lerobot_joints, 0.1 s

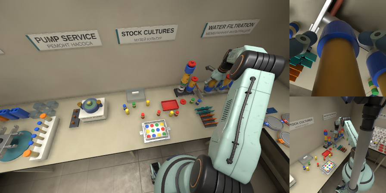R joints 37 55 61 4 59 48, 515 -392 141, 1 0 -100, 6 -100 0, 65, tips 0 -41 147, 35 20 146, -35 20 146. Torso joints 307. Base. Head -9 54. Camera 42 199 770, 58 -9 -81, -15 -99 0
{"j1.pos": 36.9, "j2.pos": 54.7, "j3.pos": 61.5, "j4.pos": 4.3, "j5.pos": 59.4, "j6.pos": 47.7, "grip.pos": 46, "thumb_x.pos": 0.0, "thumb_y.pos": -40.6, "thumb_z.pos": 146.6, "index_x.pos": 35.1, "index_y.pos": 20.3, "index_z.pos": 146.1, "middle_x.pos": -34.6, "middle_y.pos": 20.1, "middle_z.pos": 146.4, "t1.pos": 307.0, "forward.pos": 0.0, "left.pos": 0.0, "turn_left.pos": 0.0, "pan.pos": -8.6, "tilt.pos": 54.4}

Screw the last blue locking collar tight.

{"j1.pos": 36.8, "j2.pos": 54.5, "j3.pos": 62.0, "j4.pos": 4.0, "j5.pos": 58.8, "j6.pos": 18.4, "grip.pos": 46, "thumb_x.pos": 0.0, "thumb_y.pos": -40.7, "thumb_z.pos": 146.6, "index_x.pos": 35.3, "index_y.pos": 20.5, "index_z.pos": 146.1, "middle_x.pos": -34.8, "middle_y.pos": 20.2, "middle_z.pos": 146.4, "t1.pos": 307.0, "forward.pos": 0.0, "left.pos": -0.1, "turn_left.pos": 0.0, "pan.pos": -8.6, "tilt.pos": 54.4}
